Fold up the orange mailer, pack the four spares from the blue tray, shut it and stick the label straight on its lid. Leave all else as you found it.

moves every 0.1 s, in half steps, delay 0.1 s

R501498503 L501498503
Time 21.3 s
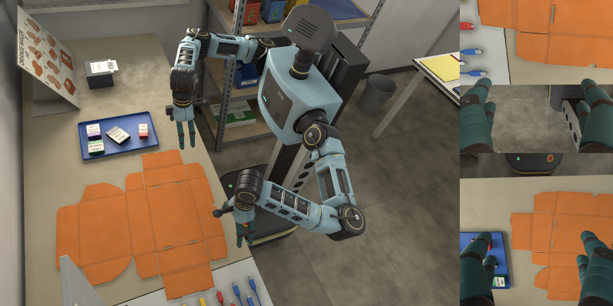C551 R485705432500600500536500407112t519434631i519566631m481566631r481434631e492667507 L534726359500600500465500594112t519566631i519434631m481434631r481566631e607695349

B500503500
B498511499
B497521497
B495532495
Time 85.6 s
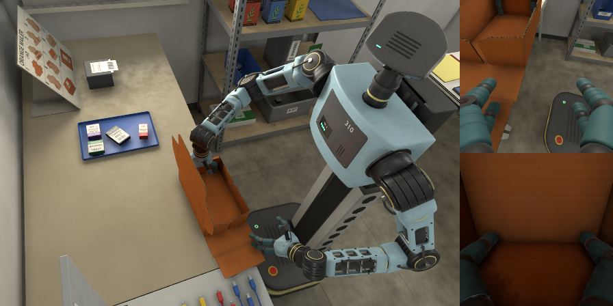C551 R502758426499600503410501456104t518443629i519563628m481553631r481447631e547696486 L567751364454556569582498557104t519560631i519440631m481440631r481560631e666705336

L541566533525486512500
L510592522527488513500
L492596514527490513500
L459570499520492509500
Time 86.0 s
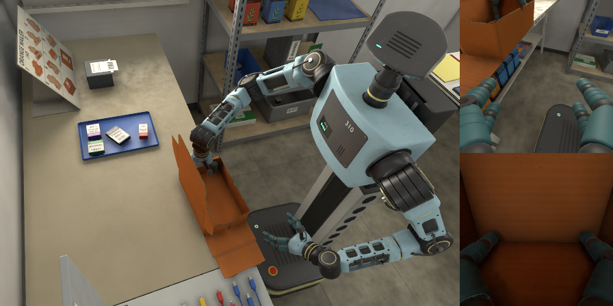C551 R502758426499600503410501456104t518443629i519563628m481553631r481447631e547696486 L577758370445543571578495563104t519560631i519440631m481440631r481560631e673701346

L429536486
L431498483
L457472486497500498500
L482452492485504498500
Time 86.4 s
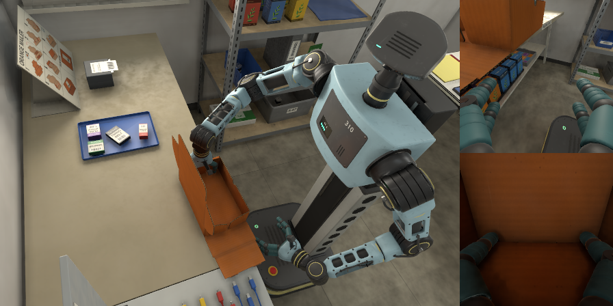C551 R502758426499600503410501456104t518443629i519563628m481553631r481447631e547696486 L567766369440533573576493565103t519560631i519441632m481440631r481560631e663708346

L490442497473508498500
L488440505463510497500i500498499e524480479
L479444513458508496500
L456456509464504498500i500497499
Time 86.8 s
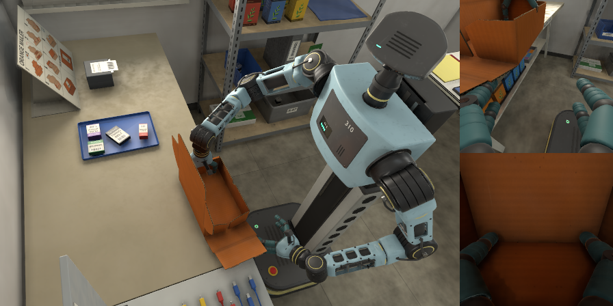C551 R502758426499600503410501456104t518443629i519563628m481553631r481447631e547696486 L566759368444543571578499563102t519560631i519442632m481440631r481560631e666706343

L430466501472500500500
L412474495478498501500i500496499
L405478496483500502500i500496499
L405480500483502502500
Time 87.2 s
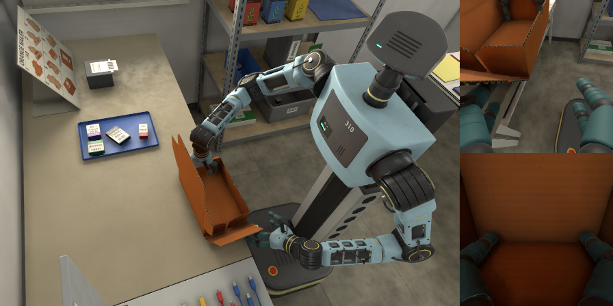C551 R502758426499600503410501456104t518443629i519563628m481553631r481447631e547696486 L555752369445556562579510561103t519560631i519441631m481440631r481560631e659710341

L407478504484502500500i500497499
L426468508485504505500
L450460510488504509500
L469460514488506509500
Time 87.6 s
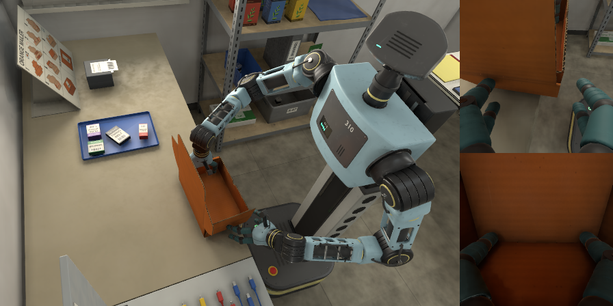C551 R502758426499600503410501456104t518443629i519563628m481553631r481447631e547696486 L543749369445560558579515559105t519560631i519439631m481440631r481560631e649714340

L479466520490508506500
L482482522488508500500
L485494521489506496500i500501501
L488502516490506494500i500503501
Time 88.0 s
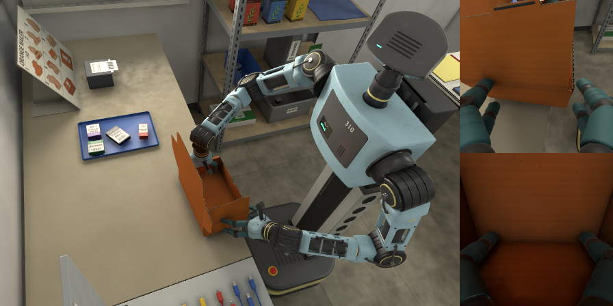C551 R502757426499600504410501457104t518443629i519563628m481553631r481447631e547695486 L539743371444562556580522556107t519560631i519436630m481440631r481560631e645715339

Li500506502
Li500508503
L496504511i500510504
L498508515i500511504
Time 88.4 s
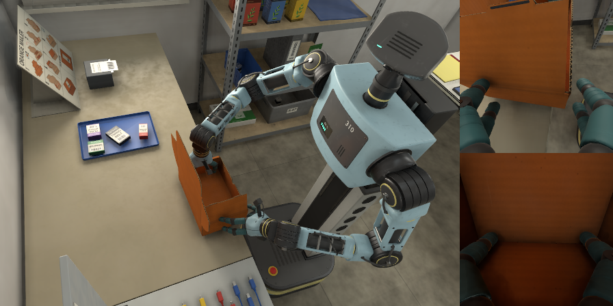C551 R502757426499600503410501457104t518443629i519563628m481553631r481447631e547695486 L538743372446565553581523555111t519560631i519433628m481440631r481560631e643716339

L499510518496508495500i500513504
L498510520485508486500i500514505
L495506520474508478500i500517505
L492504521466506471500i500519506
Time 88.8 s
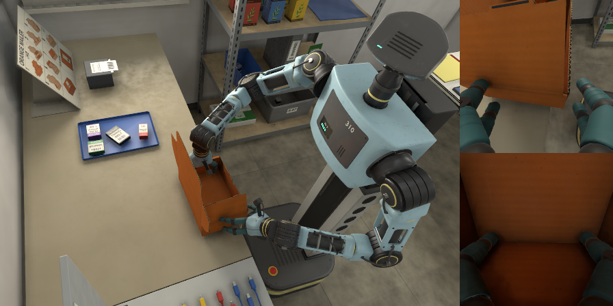C551 R502757426499600504410501457104t518443629i519563628m481553631r481447631e547695486 L538744372447567552581523554112t519560631i519431628m481440631r481560631e643716340

L492502521463504469500i500521506
L493502519461504468500i500522506
L496504514460502465500i500523506
L497506512460502465500i500522506
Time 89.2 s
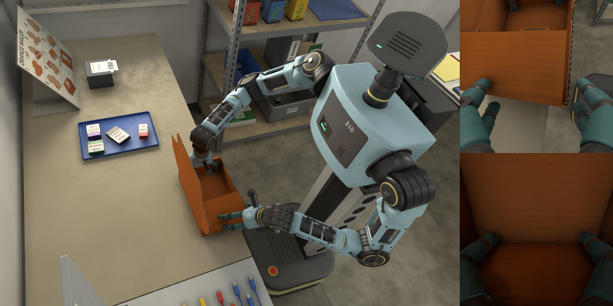C551 R502758426499600504410501457103t518443629i519563628m481553631r481447631e547696486 L538744374459584535584520550109t519560631i519435630m481440631r481560631e631718341

L498508508460502465500i500522505
L499508506460502465500
L500508504460502465500i500515502
L501512505460502465500
